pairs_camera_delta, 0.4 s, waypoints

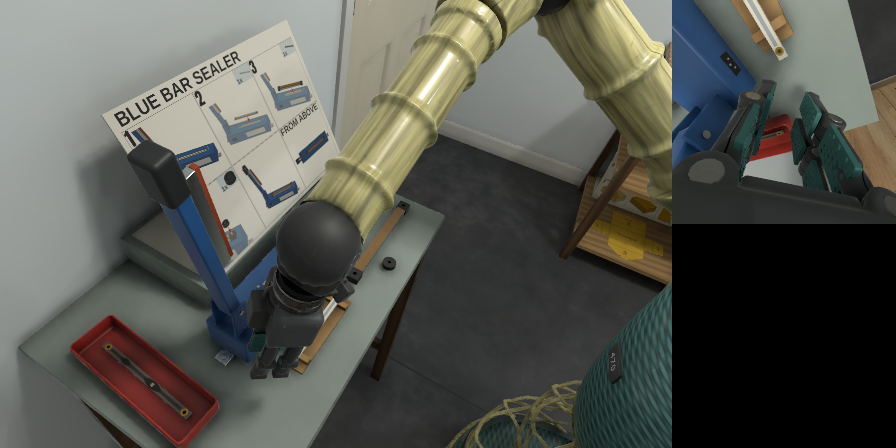R -90 179 589, -32 69 65, 21 72 -66, 28. Camera 657, 8 -69 -72

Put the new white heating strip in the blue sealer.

position x=+56 y=-47 z=+62 rotation rx=+5.7 ry=-13.4 rz=-25.3
